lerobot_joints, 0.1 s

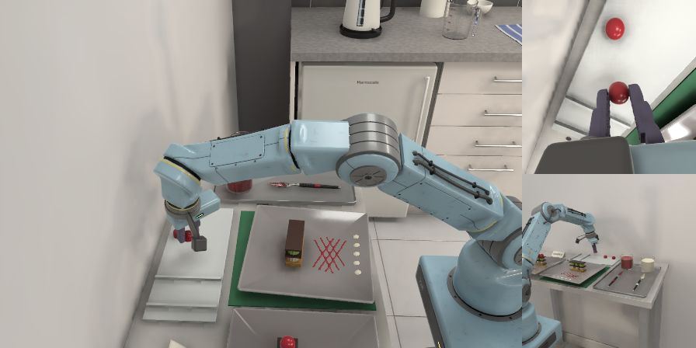R joints -17 49 -29 65 -6 74 21, 721 12 64, 13 -15 -98, -74 -67 0, 23. Torso joints 434. Camera 507 718 728, 6 -81 -58, -100 -6 -2
{"j1.pos": -17.3, "j2.pos": 49.2, "j3.pos": -28.6, "j4.pos": 64.5, "j5.pos": -6.1, "j6.pos": 73.9, "j7.pos": 20.7, "grip.pos": 31, "t1.pos": 434.0}

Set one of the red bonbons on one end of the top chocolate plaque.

{"j1.pos": -20.7, "j2.pos": 42.2, "j3.pos": -31.0, "j4.pos": 77.3, "j5.pos": -5.3, "j6.pos": 68.2, "j7.pos": 25.0, "grip.pos": 31, "t1.pos": 434.0}
